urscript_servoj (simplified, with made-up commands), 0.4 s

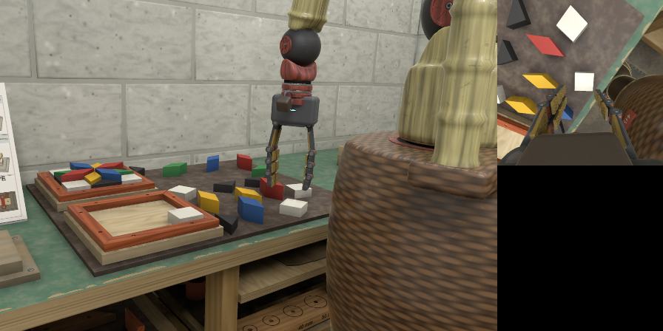R joints 9 -1 47 119 6 14 54, 382 -45 950, 0 2 -100, -93 -37 -1, 62. Torso joints 343. Base. Camera -138 673 1186, 65 -73 -23, -74 -67 5
servoj([0.1541, -0.0142, 0.8203, 2.0830, 0.1005, 0.2361, 0.9366])
rq_move(136)
set_torso([0.343])
set_base([0.000, 0.000, 0.0000])

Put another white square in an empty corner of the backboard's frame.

servoj([0.1908, 0.0276, 0.8406, 2.0630, 0.0186, 0.1967, 1.0494])
set_base([0.000, 0.000, -0.0001])
